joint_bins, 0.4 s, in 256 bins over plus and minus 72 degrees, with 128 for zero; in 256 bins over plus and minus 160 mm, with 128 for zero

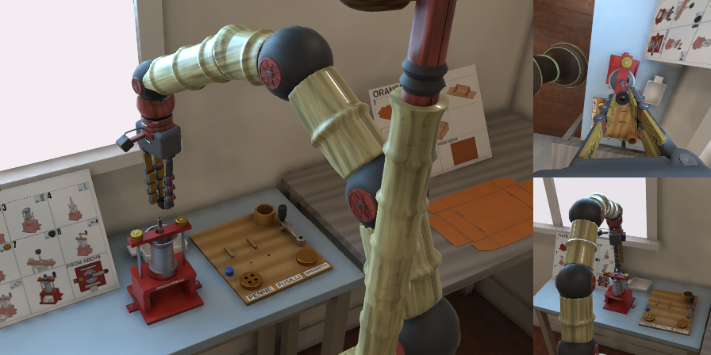R joints 0 23 23 73 0 61 88, 694 6 291, -1 -1 -100, 100 5 -1, 26. Torso joints 272. Camera -304 641 1118, 61 -57 -55, -67 -74 3

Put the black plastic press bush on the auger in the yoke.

128 128 128 128 128 127 128 0 128
